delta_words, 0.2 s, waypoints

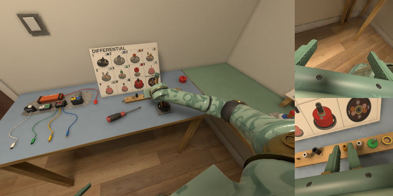R 15 462 515, -21 64 74, 97 1 26, 17. L -212 627 40, 45 52 73, 88 -9 -47, 110. Base. Camera 1325, 0 71 71, 100 0 0

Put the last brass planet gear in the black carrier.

R left 3 down 11 away 11 tipaway 0 L right 0 B500500500
